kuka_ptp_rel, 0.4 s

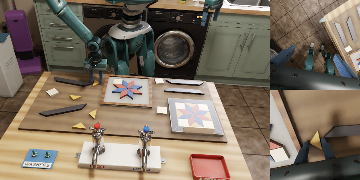R joints 58 101 -117 127 -129 42 89, 160 -421 838, 0 0 -100, -73 -68 0, 35. L joints 98 42 -89 111 97 -94 69, 416 148 1110, 0 0 -100, 0 -100 0, 110. Torso joints 489. Base. Camera 981 -984 1546, -54 57 -61, 69 72 5

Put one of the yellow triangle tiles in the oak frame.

R: PTP_REL {A1 -0.19, A2 -1.17, A3 -0.46, A4 -1.13, A5 -0.41, A6 -0.72, A7 0.68}
L: PTP_REL {A1 -0.01, A2 -0.08, A3 -0.01, A4 -0.10, A5 -0.01, A6 -0.01, A7 -0.02}
